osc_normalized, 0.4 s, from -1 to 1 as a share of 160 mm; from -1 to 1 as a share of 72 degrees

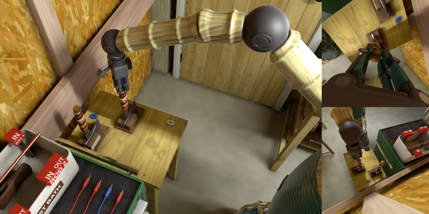R 879 61 291, 0 0 -100, 89 -46 0, 24. Camera 285 525 1215, 36 -43 -82, -76 -65 0

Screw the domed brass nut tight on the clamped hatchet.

[-0.004, 0.006, 0.000, 0.004, -0.005, 0.128, 0.37]
